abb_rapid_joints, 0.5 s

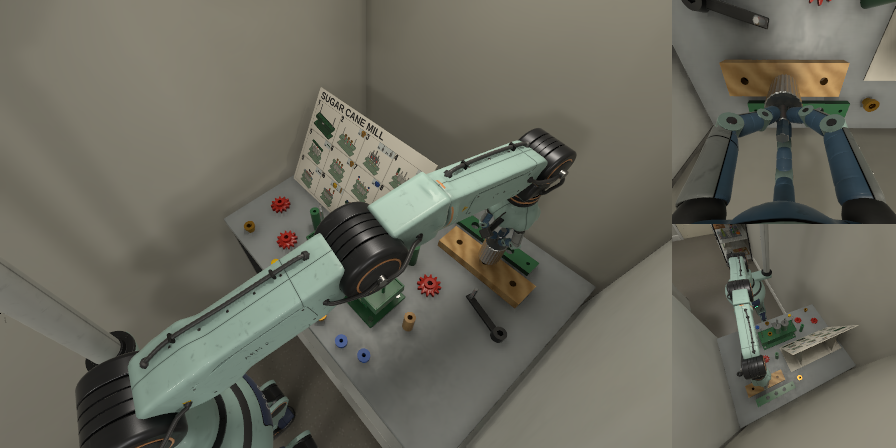R joints 10 64 30 1 77 -70, 708 -123 990, 8 -1 -100, 50 87 3, 7, tips 0 -13 146, 9 6 146, -9 5 145. Torso joints 311. Base. Camera 193 -245 1659, 32 48 -82, 77 -63 -7
MoveAbsJ [10.0,64.1,29.8,1.2,76.6,-70.0], vmax, fine, tool0;
g_MoveTo 7.4;
Set_thumb [0.0,-13.5,145.8];
Set_index [9.5,6.4,145.7];
Set_middle [-8.6,5.4,145.4];
Set_torso [310.6];
Set_base [0.0,0.0,0.0];

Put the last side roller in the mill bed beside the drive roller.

MoveAbsJ [7.9,43.3,63.0,0.7,64.7,-72.5], vmax, fine, tool0;
g_MoveTo 17.0;
Set_thumb [0.0,9.4,131.8];
Set_index [-17.4,-10.6,123.7];
Set_middle [17.3,-10.6,124.0];
Set_base [-0.2,0.0,0.0];
